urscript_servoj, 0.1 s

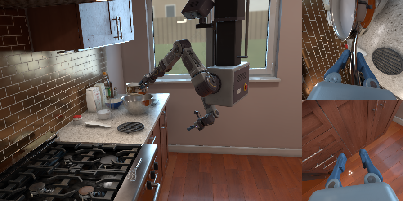R joints 67 3 6 100 -76 87 97, 330 -142 825, 84 2 -54, 3 -100 1, 32. L joints 146 -9 19 96 21 6 91, 564 117 1184, 83 4 -56, -56 18 -81, 12. Torso joints 572. Base. Camera -533 1448 1548, 59 -77 -27, -80 -59 -6
servoj([1.1701, 0.0551, 0.0970, 1.7373, -1.3277, 1.5135, 1.6846]) # right
rq_move(140) # right
servoj([2.5482, -0.1650, 0.3286, 1.6808, 0.3741, 0.0964, 1.5964]) # left
rq_move(213) # left
set_torso([0.572])
set_base([0.000, 0.000, 0.0000])

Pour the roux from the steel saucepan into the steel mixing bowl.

servoj([1.1673, 0.0620, 0.1097, 1.7339, -1.3197, 1.5084, 1.6794]) # right
servoj([2.5528, -0.1550, 0.3294, 1.7047, 0.3707, 0.1544, 1.6170]) # left
rq_move(253) # left
set_base([0.017, -0.046, -0.0491])
